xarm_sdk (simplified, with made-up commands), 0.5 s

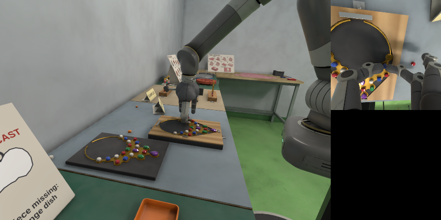R 539 54 832, 3 -8 -100, 37 -93 9, 6, tips 0 -18 158, 30 102 173, 0 11 160, -30 101 173. Base. Camera 217 747 1134, 50 -80 -33, -84 -54 5
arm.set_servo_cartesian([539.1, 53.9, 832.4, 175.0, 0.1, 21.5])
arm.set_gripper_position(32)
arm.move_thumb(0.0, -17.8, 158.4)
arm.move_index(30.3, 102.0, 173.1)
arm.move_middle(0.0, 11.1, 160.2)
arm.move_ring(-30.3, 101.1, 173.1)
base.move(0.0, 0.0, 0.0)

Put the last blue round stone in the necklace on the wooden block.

arm.set_servo_cartesian([538.8, 53.7, 826.8, 175.0, 0.0, 21.5])
arm.set_gripper_position(1)
arm.move_thumb(0.0, -15.5, 157.1)
arm.move_index(30.3, 101.6, 173.3)
arm.move_middle(0.0, 8.3, 158.3)
arm.move_ring(-30.3, 100.7, 173.3)
base.move(0.1, 0.0, 0.0)
